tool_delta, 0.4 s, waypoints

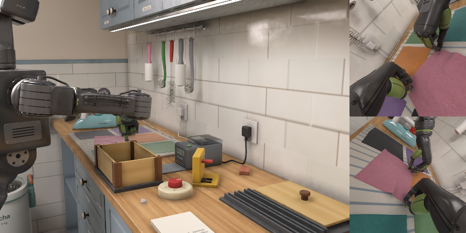R -222 378 1529, 0 100 4, -3 -4 100, 0, tips 14 44 122, 17 52 124, 7 45 63, -10 43 56, -22 42 51. L -252 375 1678, 4 100 -1, -99 4 16, 6, tips 16 -37 125, 21 -57 126, 4 -58 126, -13 -57 122, -27 -59 109. Base. Camera 406, 0 17 99, 100 1 0

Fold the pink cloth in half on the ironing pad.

R499499502501501499500t504514494i502485493m500500500r500499500l501499501 L496501502500499500499t499500501i500501500m500501499l500500500 B500500500
